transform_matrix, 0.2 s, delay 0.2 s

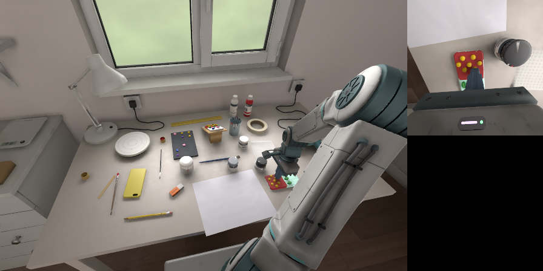R 388 -264 778, 0 0 -100, 100 0 0, 0. Base. Head -11 42. Camera 5 134 1421, 72 -14 -67, -20 -98 0
matrix: 0.001 1.000 0.002 0.388 1.000 -0.001 -0.001 -0.264 -0.001 0.002 -1.000 0.778; gripper: 0.000
base: 0.000 0.000 0.000
head: -0.197 0.740

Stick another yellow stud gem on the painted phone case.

matrix: 0.001 1.000 0.001 0.389 1.000 -0.001 0.000 -0.262 0.000 0.001 -1.000 0.783
